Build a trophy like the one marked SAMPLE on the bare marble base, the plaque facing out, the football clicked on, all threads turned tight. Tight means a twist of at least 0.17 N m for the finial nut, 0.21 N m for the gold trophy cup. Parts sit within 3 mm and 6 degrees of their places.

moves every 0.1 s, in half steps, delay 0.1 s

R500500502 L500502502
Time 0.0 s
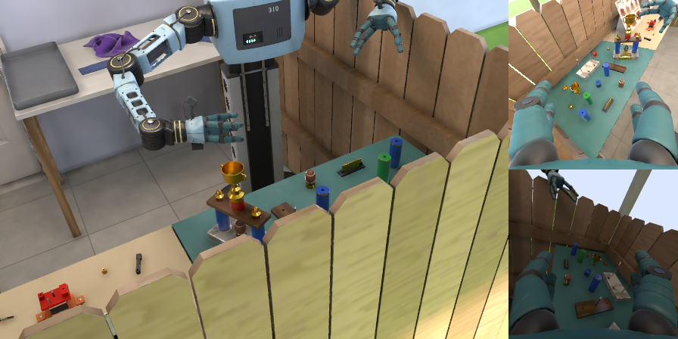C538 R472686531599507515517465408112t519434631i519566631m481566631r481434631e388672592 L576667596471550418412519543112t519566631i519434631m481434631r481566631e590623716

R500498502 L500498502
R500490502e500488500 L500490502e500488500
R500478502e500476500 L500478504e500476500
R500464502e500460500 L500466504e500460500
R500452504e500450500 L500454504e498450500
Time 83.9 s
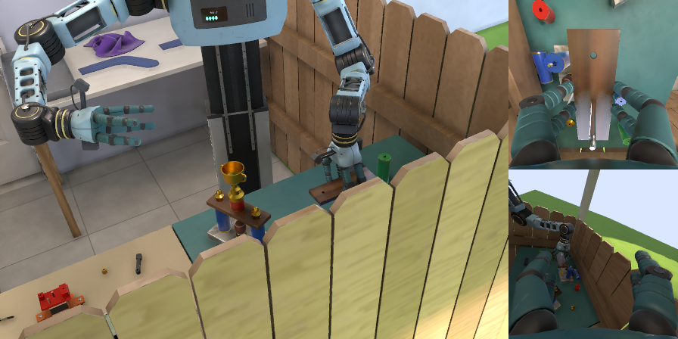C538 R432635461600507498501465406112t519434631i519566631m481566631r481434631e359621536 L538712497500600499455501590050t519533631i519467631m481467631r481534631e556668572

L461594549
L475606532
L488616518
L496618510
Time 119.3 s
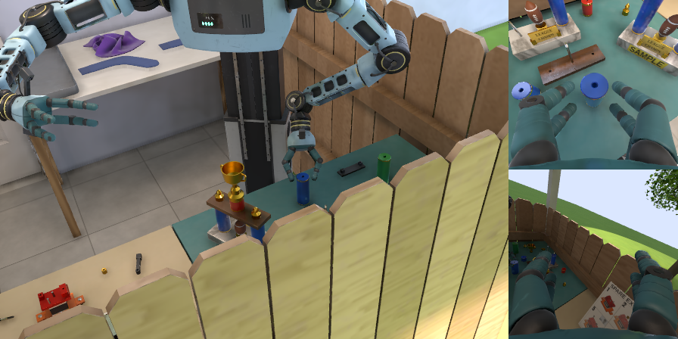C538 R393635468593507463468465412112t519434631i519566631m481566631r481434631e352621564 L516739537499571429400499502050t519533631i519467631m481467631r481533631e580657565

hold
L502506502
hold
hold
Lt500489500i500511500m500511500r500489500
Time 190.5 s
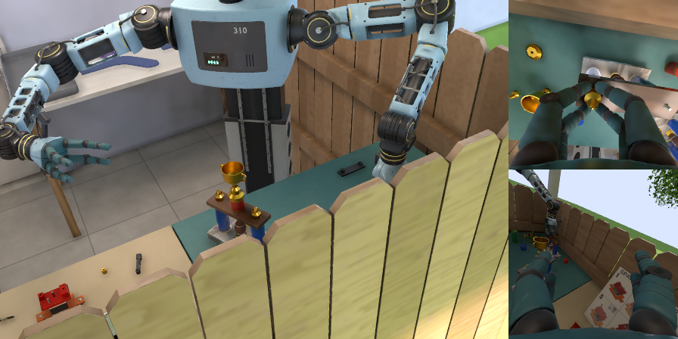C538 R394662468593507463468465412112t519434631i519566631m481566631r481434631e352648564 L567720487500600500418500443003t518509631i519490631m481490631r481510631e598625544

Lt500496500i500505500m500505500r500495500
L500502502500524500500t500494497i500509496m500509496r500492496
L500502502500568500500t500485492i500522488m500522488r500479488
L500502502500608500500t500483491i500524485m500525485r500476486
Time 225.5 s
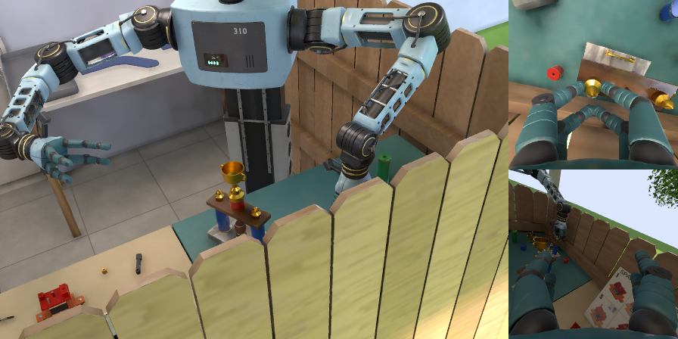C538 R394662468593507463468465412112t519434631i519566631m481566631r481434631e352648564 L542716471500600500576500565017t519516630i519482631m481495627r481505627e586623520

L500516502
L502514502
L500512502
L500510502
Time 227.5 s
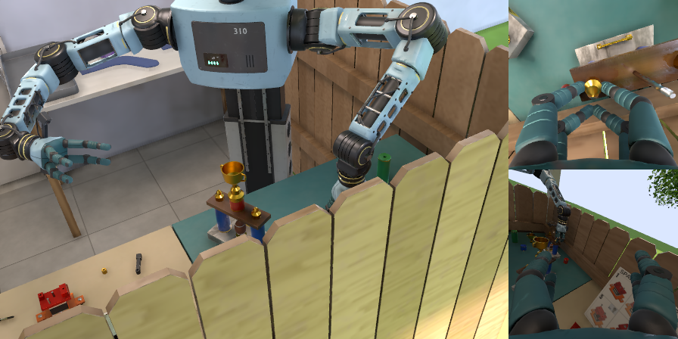C538 R394662468593507463468465412112t519434631i519566631m481566631r481434631e352648564 L540720470500600500599500511018t519516630i519483631m481495627r481505627e582620515

hold
hold
hold
hold
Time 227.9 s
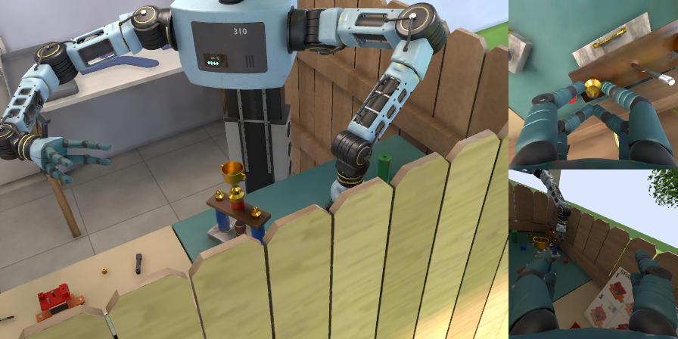C538 R394662468593507463468465412112t519434631i519566631m481566631r481434631e352648564 L539720470500600500600500498018t519516630i519482631m481495627r481505627e582620515

L500500502t500489496i500519492m500511494r500489494
L500502502t500501500i500501500m500499500r500499500
Lt500502500i500498500m500498500r500502500
Lt500504500i500496500m500496500r500504500
L500502510
L500504520500498500500
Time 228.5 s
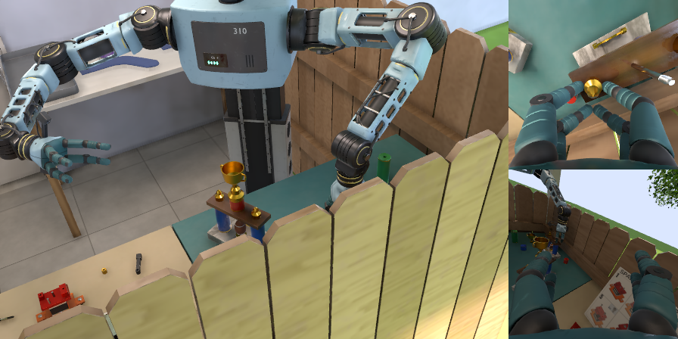C538 R394662468593507463468465412112t519434631i519566631m481566631r481434631e352648564 L539720470500600500600500498025t519520631i519479631m481491627r481508627e582620514

L500504526500484500500t500499500i500501500m500493502r500508502
L500502526498466500500t500500501i500501500m500491503r500509503
L500502520500430500500m500491503r500509503
L500502512500398500500t500501500m500493502r500507502
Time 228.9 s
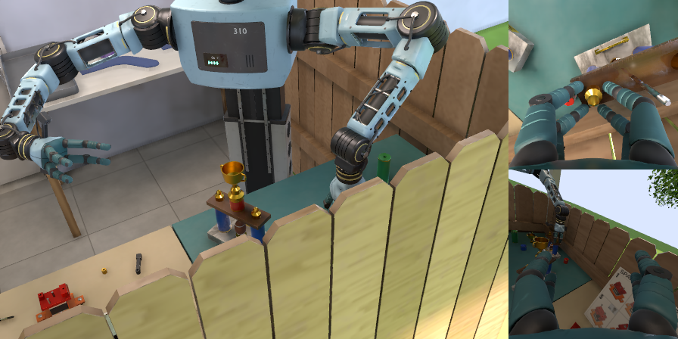C538 R394662468593507464468465412112t519434631i519566631m481566631r481434631e352648564 L539720473500600500600500509026t519521631i519479631m481484629r481515629e583620516

L500502506500376500500i500499500
L500502504500368500500r500503501
L500502502500364500500
L500502502500364500500m500499501
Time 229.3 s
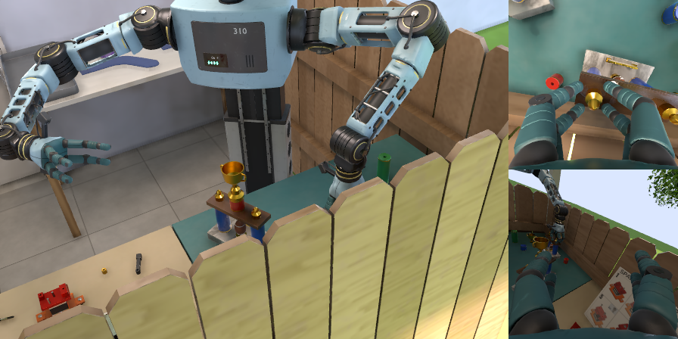C538 R394662468593507463468465412112t519434631i519566631m481566631r481434631e352648564 L539720474500600500572500570027t519522631i519478631m481479630r481521631e583620516

L502500502500362500500
L502500502500362500500
L502500502500362500500
L500502502500364500500
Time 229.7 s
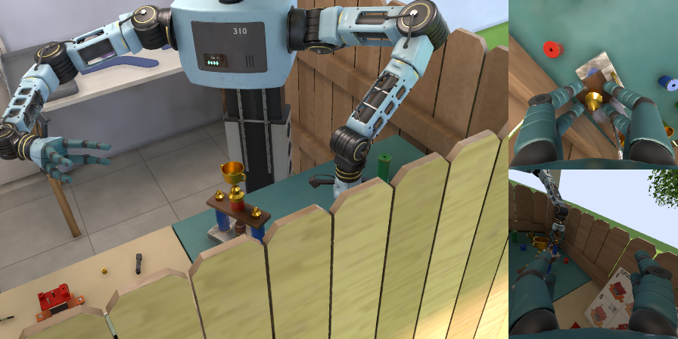C538 R394662468593507463468465412112t519434631i519566631m481566631r481434631e352648564 L539720474500600500502500600027t519522631i519478631m481478631r481521631e583619516

L500502502500364500500
L500502502500362500500
L500502502500362500500
L500502502498362500500
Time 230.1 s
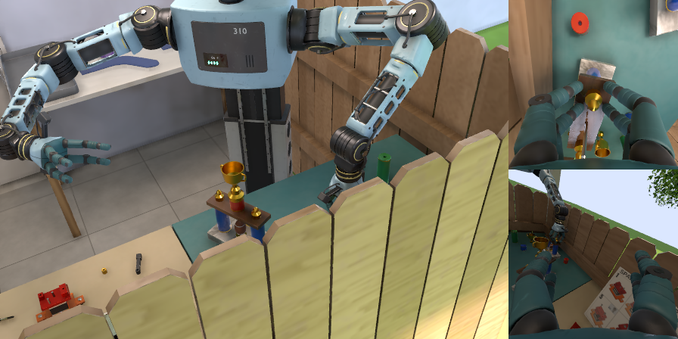C538 R394662468593507463468465412112t519434631i519566631m481566631r481434631e352648564 L539720474500600500431500573027t519522631i519478631m481478631r481521631e582619516

L500502502498362500500
L500500502500364500500
L502500502500364500500
L502502502500370500500
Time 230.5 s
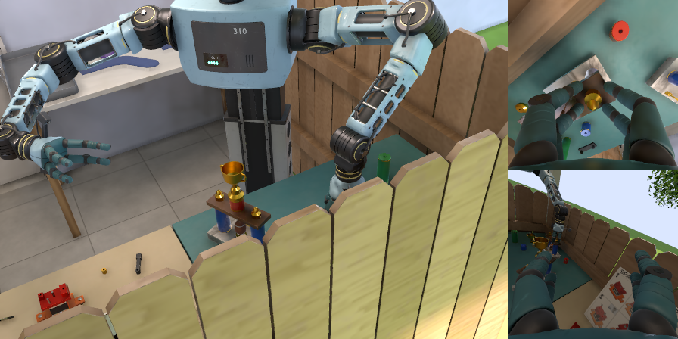C538 R394662468593507463468465412112t519434631i519566631m481566631r481434631e352648564 L539720474500600500400500504027t519522631i519478631m481478631r481521631e582618515

L500502502500406500500
L500502502500446500500
hold
hold
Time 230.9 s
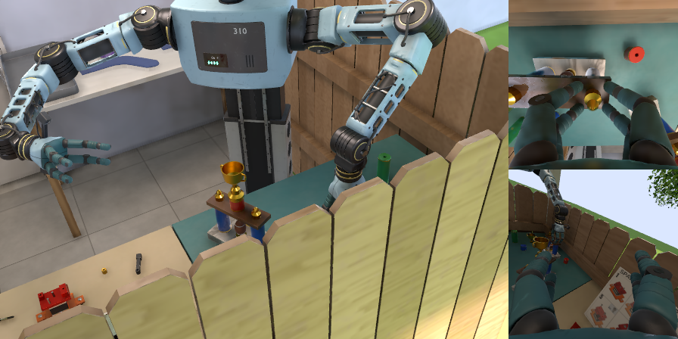C538 R394662468593507463468465412112t519434631i519566631m481566631r481434631e352648564 L539720474500600500411500455027t519522631i519478631m481478631r481521631e581617515

hold
hold
Lt500495500i500505500m500506500r500495500
hold
Lt500495500i500505500m500506500r500495500
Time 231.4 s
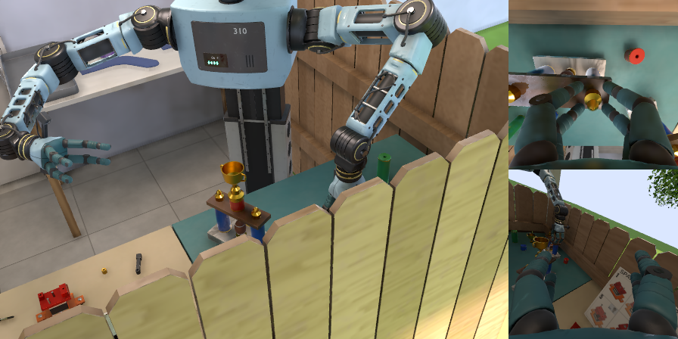C538 R394662468593507463468465412112t519434631i519566631m481566631r481434631e352648564 L539720474500600500411500454023t519519631i519480631m481481631r481519631e581617515

Lt500495500i500505500m500506500r500495500
Lt500495500i500505500m500506500r500495500
Lt500495500i500505500m500506500r500495500
Lt500495500i500505500m500506500r500495500
